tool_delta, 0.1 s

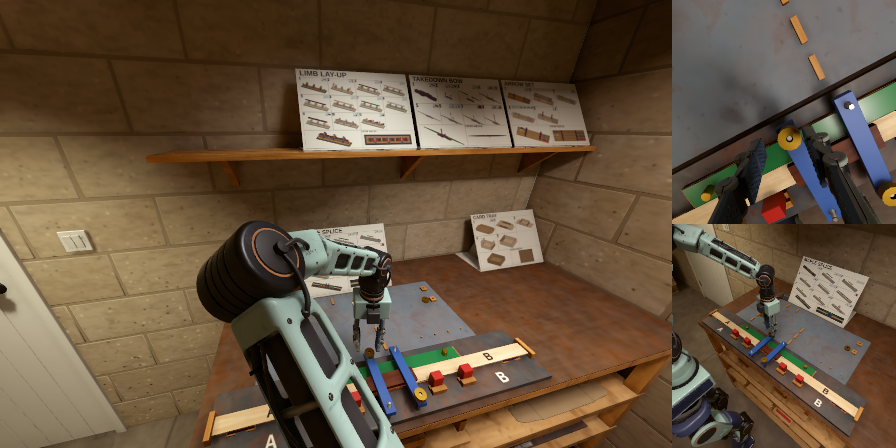R 94 582 472, 0 100 0, 100 0 0, 46. Base. Camera 691, 0 39 92, 100 0 0

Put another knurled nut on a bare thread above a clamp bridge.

R509471496500500472500 B500500500
